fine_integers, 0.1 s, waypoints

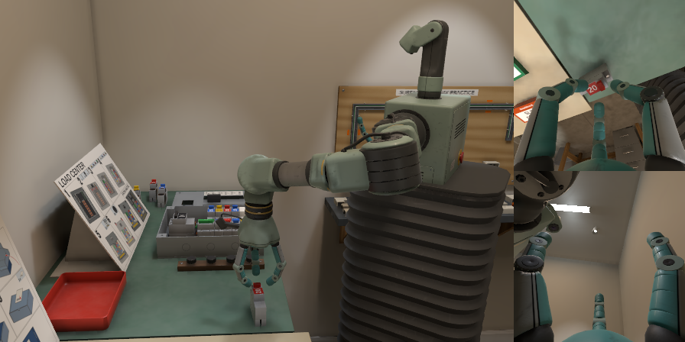R 205 -202 345, -1 15 99, 90 -43 7, 142, tips 0 -82 147, 71 41 147, -71 41 147. L 219 562 94, 0 -1 -100, 67 -74 1, 39, tips 0 27 147, 24 -14 147, -24 -14 147. Base. Camera -259 1302 604, 52 -80 -29, -84 -55 1
20510,-20210,34512,-891,-1613,-20188,14210,0,-8190,14664,7081,4087,14669,-7080,4085,14670,21940,56222,9443,29255,11264,38,3915,0,2746,14673,2381,-1381,14681,-2382,-1421,14684,0,0,0

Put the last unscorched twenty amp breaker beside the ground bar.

20423,-20207,34520,-883,-1557,-20162,14210,0,-8180,14669,7067,4080,14675,-7068,4078,14675,21867,56359,7329,29260,11266,45,3972,0,2753,14672,2370,-1329,14673,-2347,-1411,14674,27,-5,4
